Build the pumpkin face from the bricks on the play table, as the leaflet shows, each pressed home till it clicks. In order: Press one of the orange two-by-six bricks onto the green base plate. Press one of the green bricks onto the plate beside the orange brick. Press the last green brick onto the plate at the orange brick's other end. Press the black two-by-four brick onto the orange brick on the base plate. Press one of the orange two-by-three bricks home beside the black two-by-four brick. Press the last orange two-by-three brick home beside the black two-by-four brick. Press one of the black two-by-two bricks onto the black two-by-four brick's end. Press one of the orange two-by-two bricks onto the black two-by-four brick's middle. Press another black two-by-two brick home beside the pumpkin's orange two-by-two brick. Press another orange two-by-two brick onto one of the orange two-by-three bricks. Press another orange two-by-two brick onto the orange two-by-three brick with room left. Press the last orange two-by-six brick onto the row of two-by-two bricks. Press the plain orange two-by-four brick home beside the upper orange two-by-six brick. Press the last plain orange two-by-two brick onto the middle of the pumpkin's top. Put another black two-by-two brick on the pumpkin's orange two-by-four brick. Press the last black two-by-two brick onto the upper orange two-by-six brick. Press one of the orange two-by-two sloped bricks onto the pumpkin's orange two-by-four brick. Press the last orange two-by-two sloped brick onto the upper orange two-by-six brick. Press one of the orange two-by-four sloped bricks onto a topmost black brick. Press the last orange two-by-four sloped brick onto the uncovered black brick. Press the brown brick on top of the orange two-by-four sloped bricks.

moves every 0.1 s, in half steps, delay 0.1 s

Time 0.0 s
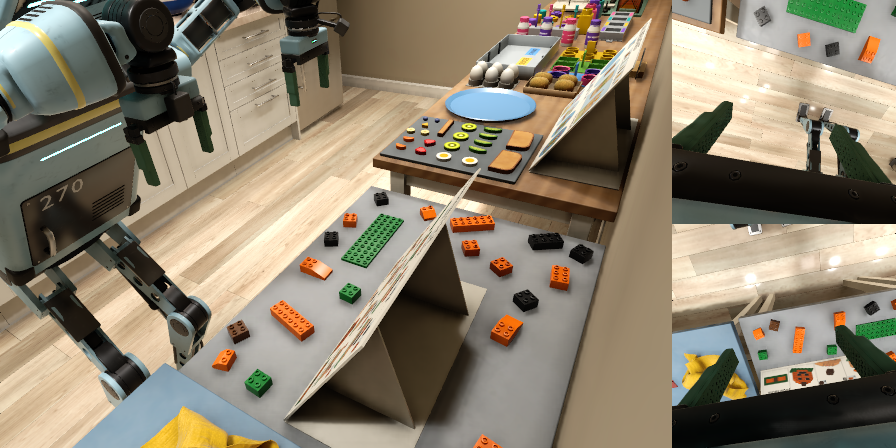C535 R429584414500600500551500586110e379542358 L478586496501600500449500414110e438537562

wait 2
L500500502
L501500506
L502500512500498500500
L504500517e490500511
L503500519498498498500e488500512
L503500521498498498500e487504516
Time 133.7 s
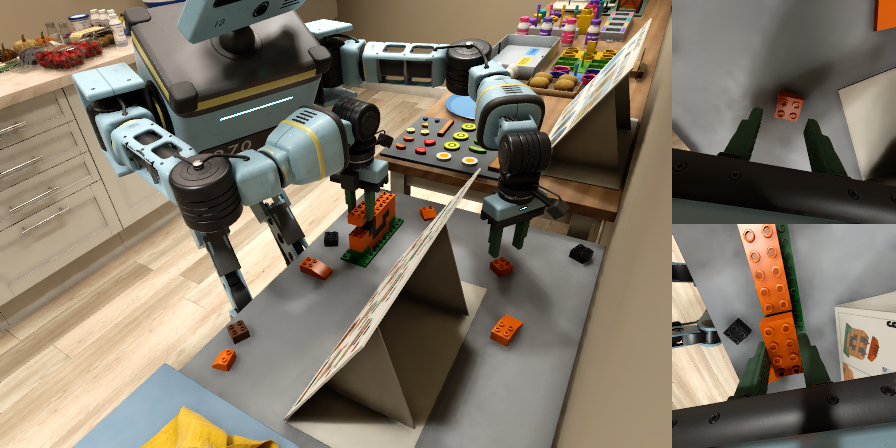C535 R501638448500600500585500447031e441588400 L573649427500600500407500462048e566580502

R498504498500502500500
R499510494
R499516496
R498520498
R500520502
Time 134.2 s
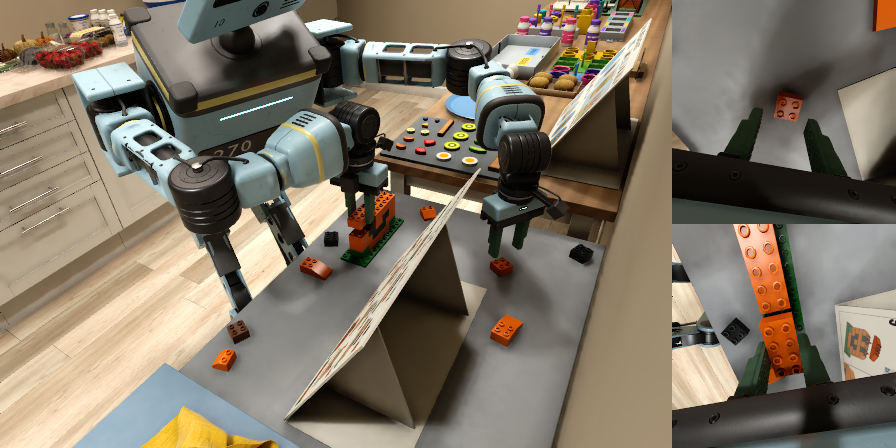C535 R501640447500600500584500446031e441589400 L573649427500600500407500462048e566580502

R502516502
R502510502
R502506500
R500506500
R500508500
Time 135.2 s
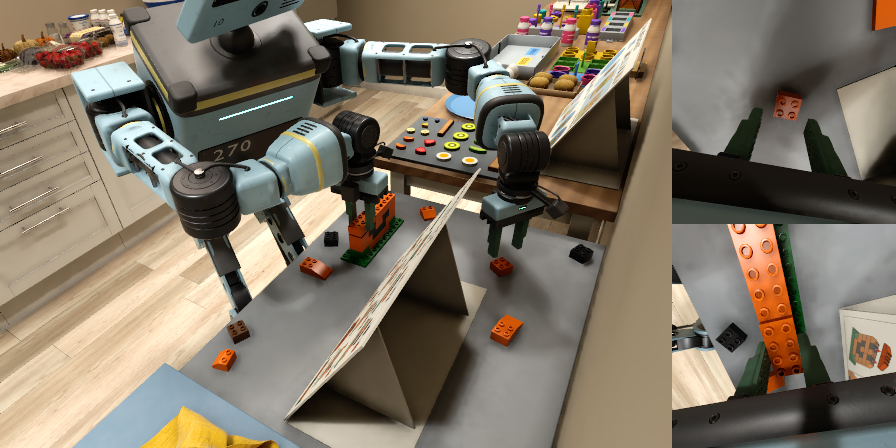C535 R501644447500600500584499446032e441592400 L573648427500600500407500462048e566580502

R500524500
R500512500
R500502500
R500500500
hold
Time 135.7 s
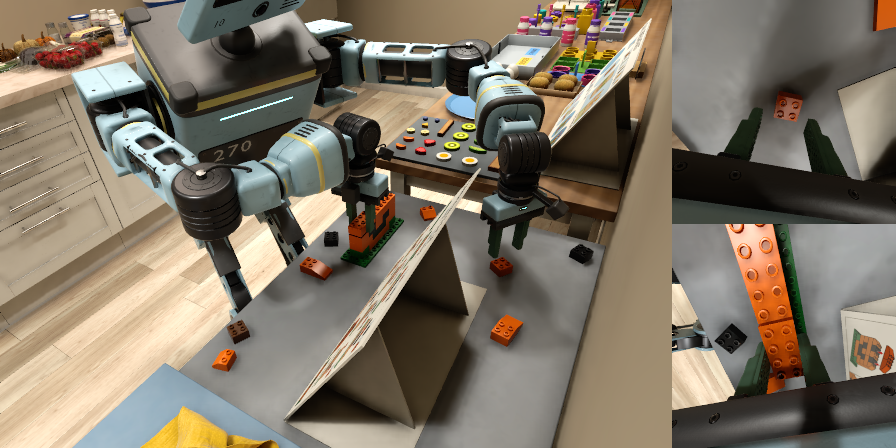C535 R501645448500600500584500446031e441592400 L573649427500600500407500462048e566580502

hold
R500500500500500500517
hold
L500500500
hold
R500488500
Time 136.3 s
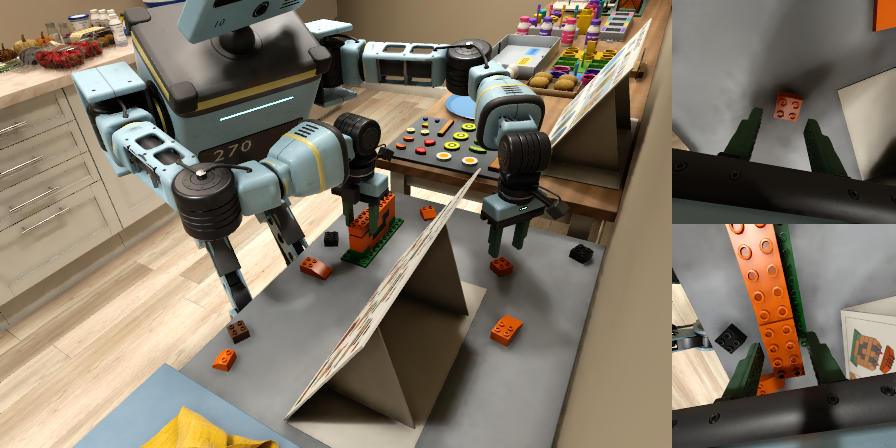C535 R501645448500600500584500446048e441592400 L573649427500600500407500462048e566580502

R500470500
R500462500
R500466502
R500476502
hold
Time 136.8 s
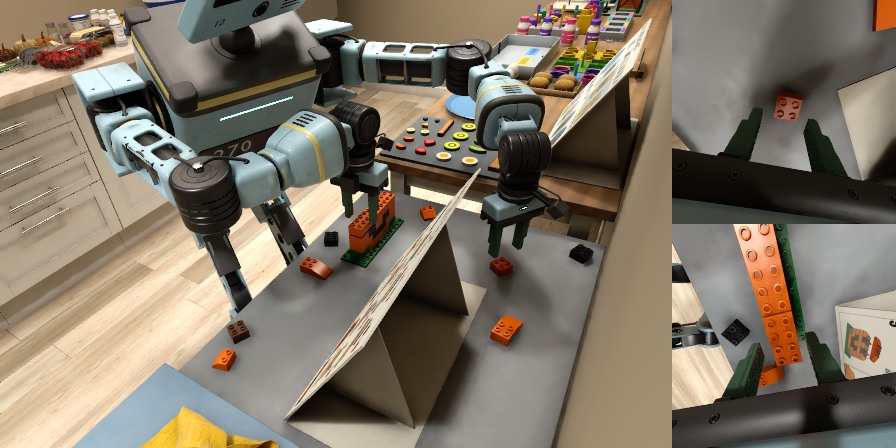C535 R501638448500600500584500446048e441588400 L573649427500600500407500462048e566580502

hold
R500500500500500500464
hold
hold
hold
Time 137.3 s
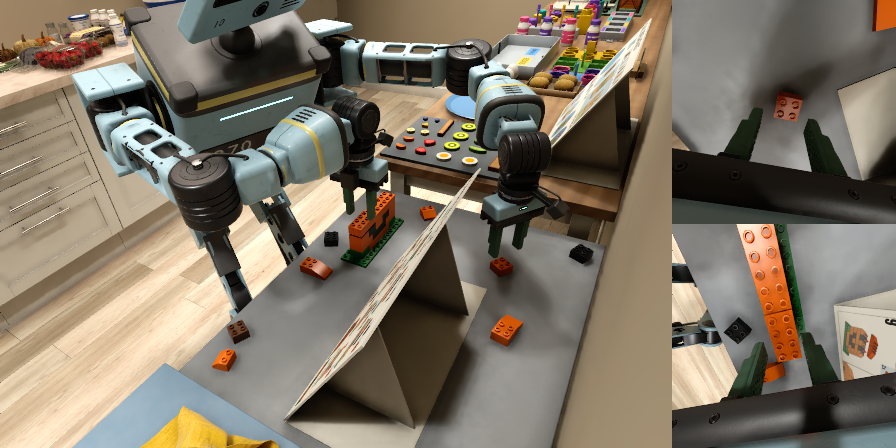C535 R501637448500600500584500446026e441588400 L573649427500600500407500462048e566580502

hold
hold
R500502500
R500508500
R500516500
R500516500
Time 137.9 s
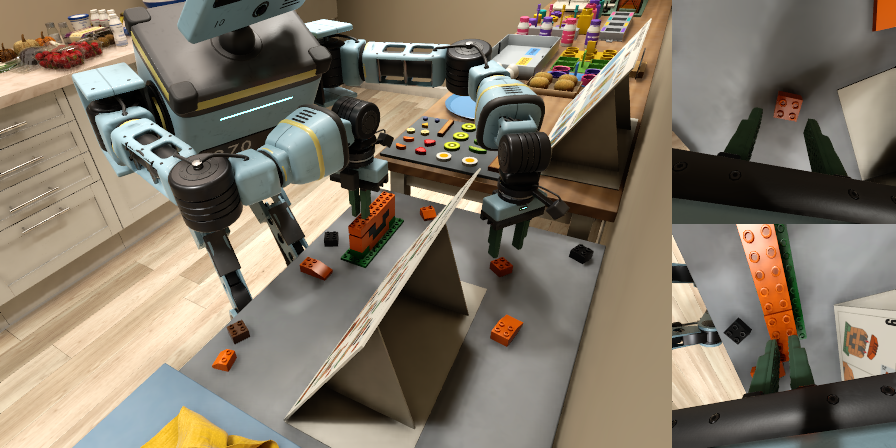C535 R501638448500600500584500446012e441588400 L573649427500600500407500462048e566580502

R500512500
R500508498
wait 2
R500514498
R500520498
R500526498
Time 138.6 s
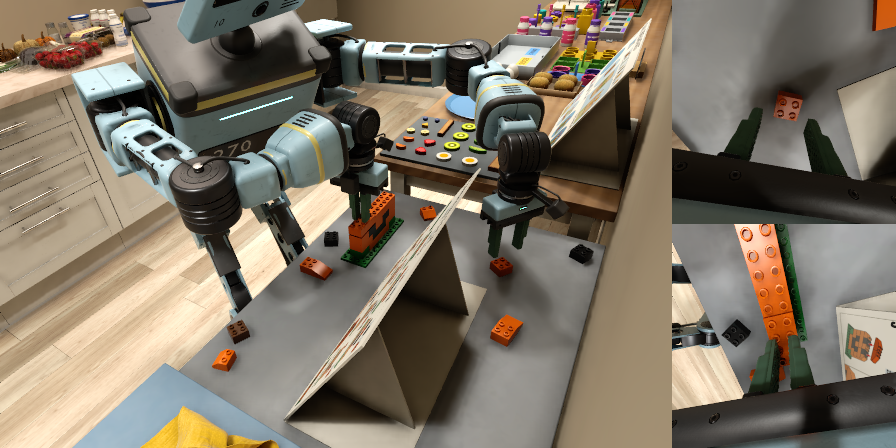C535 R501640448500600500584500446012e441589400 L573649427500600500407500462048e566580502

R500532498
R500532498
R500534498
hold
R500532498
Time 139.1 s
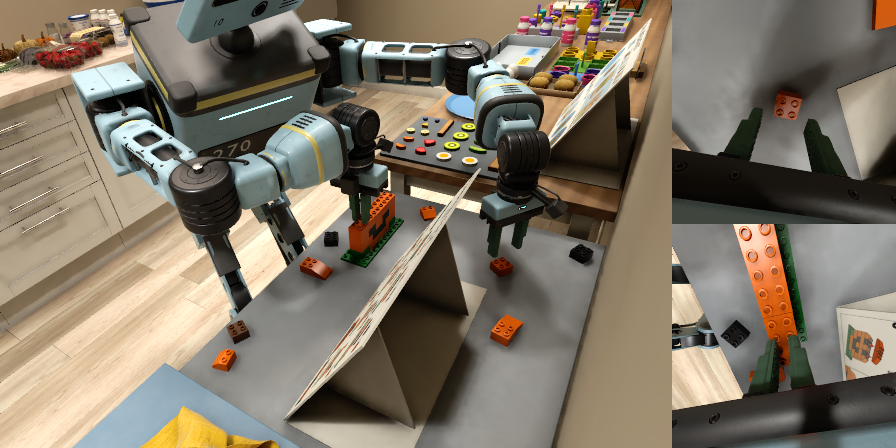C535 R501640448500600500584500446012e441590400 L573648427500600500407500462048e566580502

R500518498
R500504498
R500502500
R500500500
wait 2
R500494500
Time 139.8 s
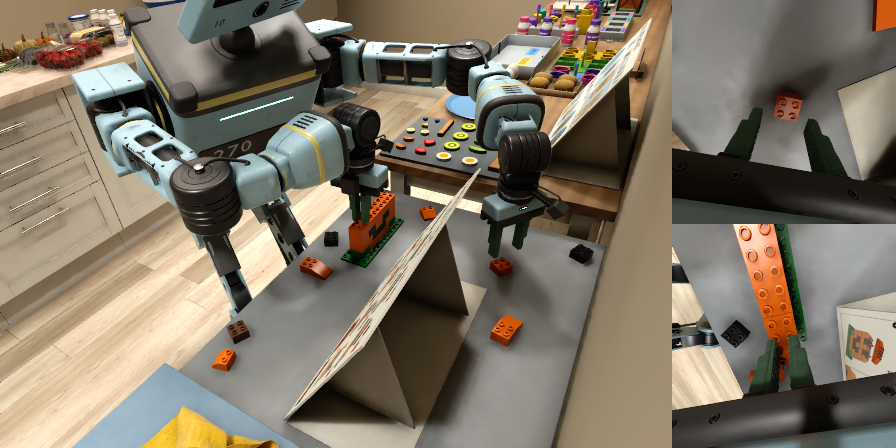C535 R501640448500600500584500446012e441589400 L573649427500600500407500462048e566580502

R500488500
R500490500
hold
hold
R500500500500500500536 L498524498
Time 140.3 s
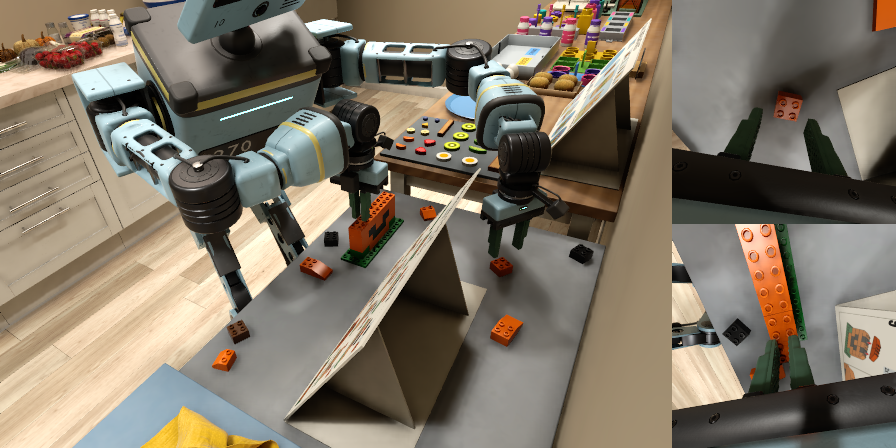C535 R501639448500600500584500446012e441589400 L573649427500600500407500462048e566580502

L497548495
L495554493
L497544493500500500460
L498526498500500500460
L498510500500500500460
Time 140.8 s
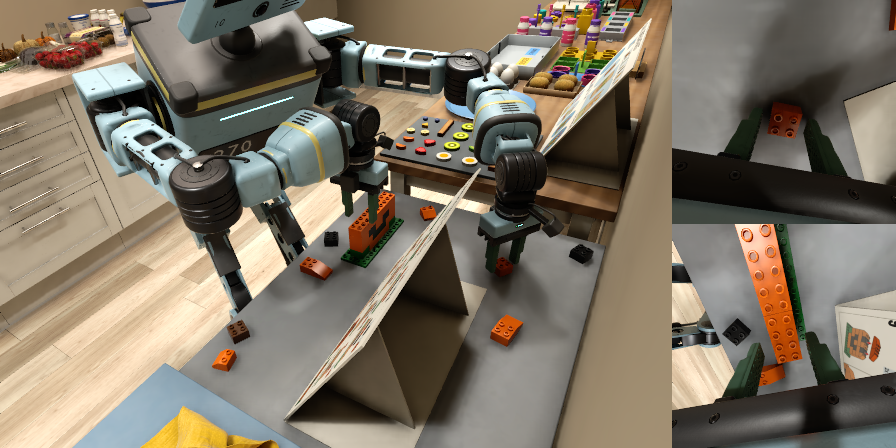C535 R501639448500600500584500446048e441589400 L572659426500600500407500462040e564586500

L500500500498500500467
R500498500 L500496500
R498482500 L497480506e505482507
R491464503 L489462517500504500500
R459466520 L472450548500514500500
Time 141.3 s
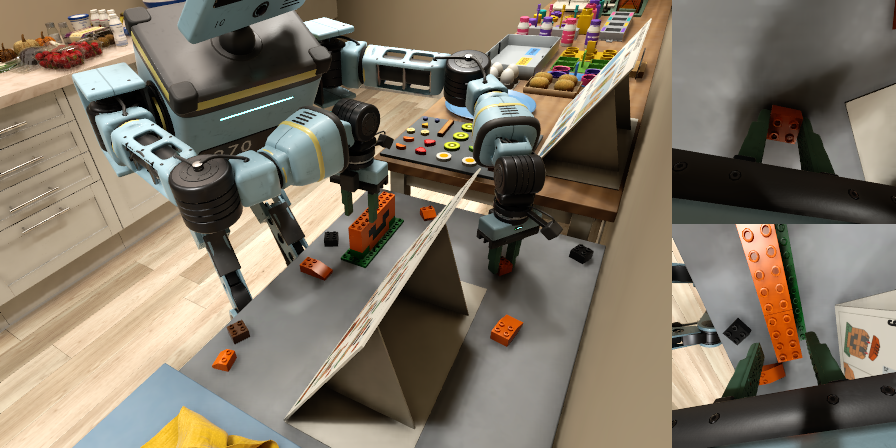C535 R501636448500600500584500446048e441587400 L572657426500600499407500462031e566583502

R424482537 L453450580500526500500
R402502548 L437454598502536500500e526470595
R397516549 L426456600502542500500e519472590
R404522544 L413458590502548500500e511478573
R417520538 L401456576502552502500e506480554
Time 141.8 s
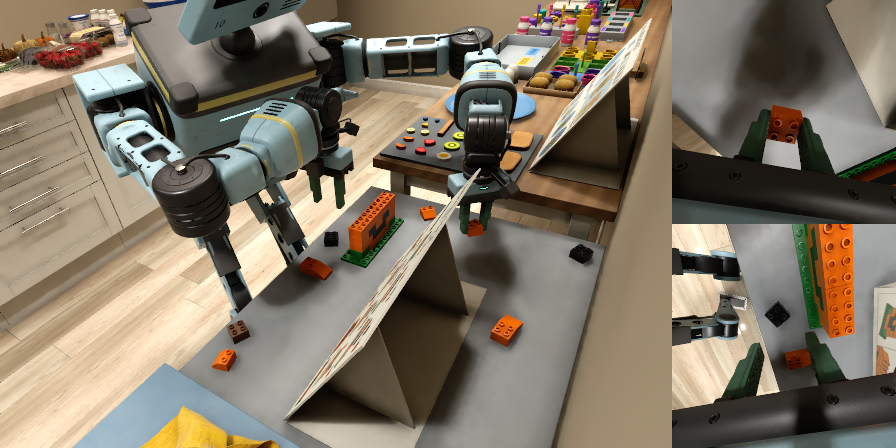C535 R482634457501600499584499446048e436588396 L559646446501600499401501487031e571577521

R441516527 L390456556502554502500e503478521
R463510517 L382456541502554502500e497478493
R481504507 L377460522502550500500e492474458
L378464506502546500500e486472431
R500500500 L385478495502538502500e480478418
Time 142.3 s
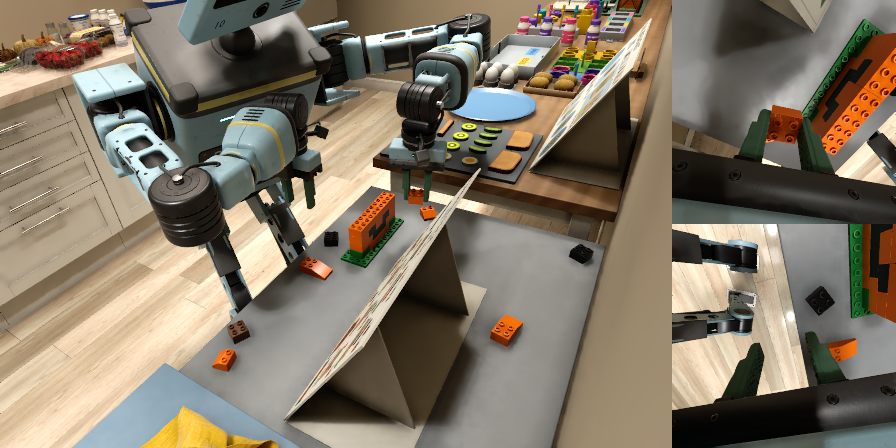C535 R468637463500600499584499446048e434591395 L530634459501600500406501533031e571571524

L402500493500528502500
L440520495500516502500
L476526498500508502500
L494522501
L498508500
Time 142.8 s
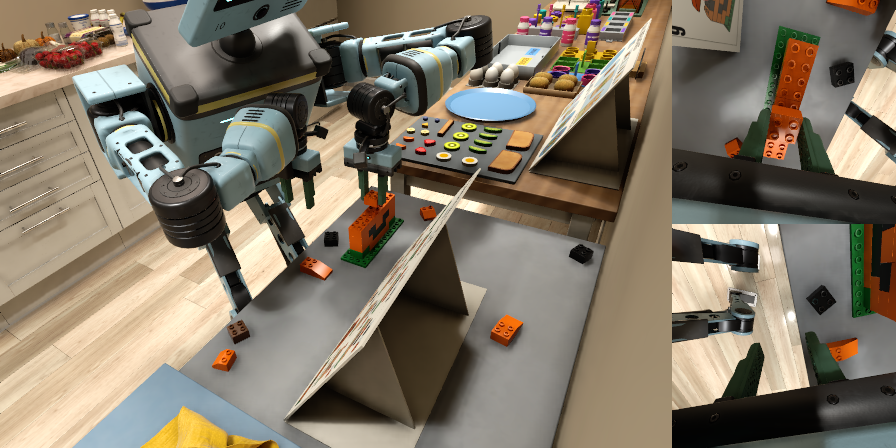C535 R468637463500600500584500446048e435591395 L509635458500600500415500553031e567569508

hold
hold
L498504500
L498510498
L498510498
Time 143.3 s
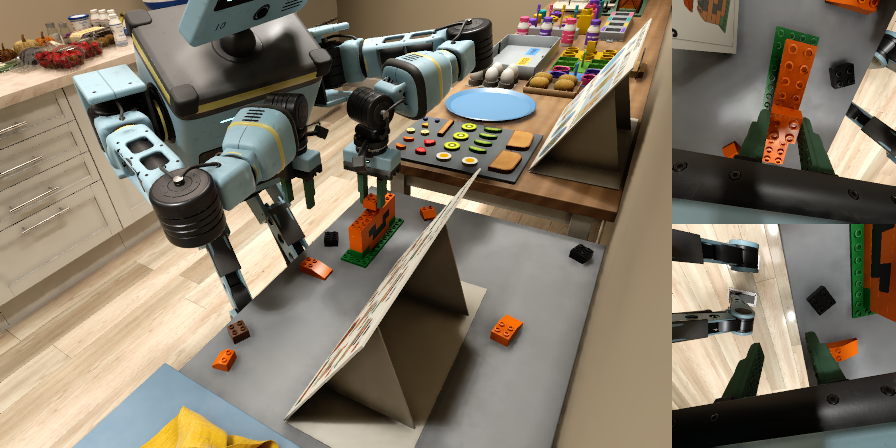C535 R468637464500600500584500446048e435591395 L509637458500600500416500554031e567570507

L500508500
L500506502
L500506500
L500510500
L500516500
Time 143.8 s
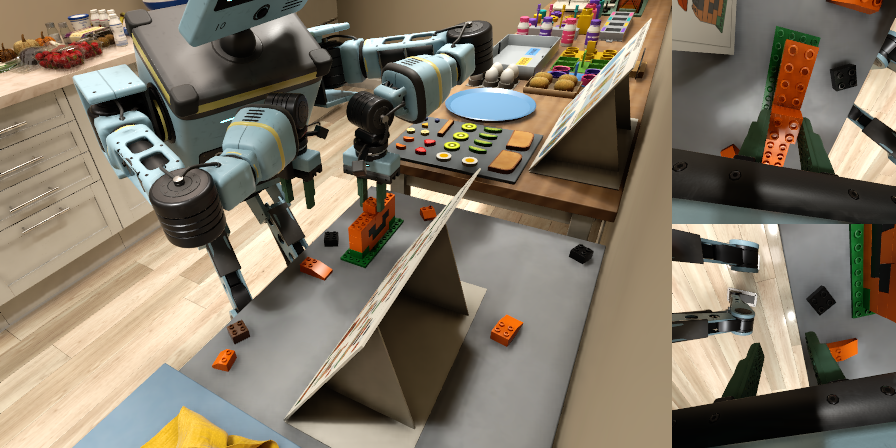C535 R468637464500600500584500446048e435591395 L509638458500600500416500554031e567571507

L500520500
L500520500
L500518500500500500500
L500516500
L500510500
L500502500
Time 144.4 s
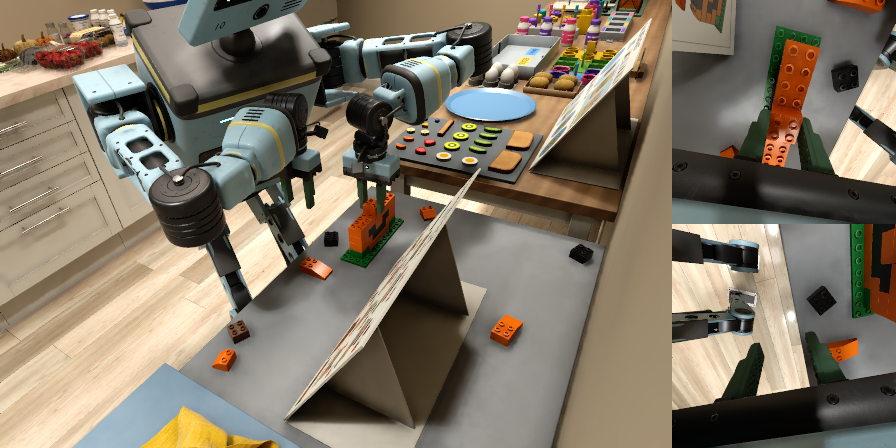C535 R468637464500600500584500446048e435591395 L509639458500600500416500554031e567572507

L500500500
hold
hold
L500500500500500500517
hold
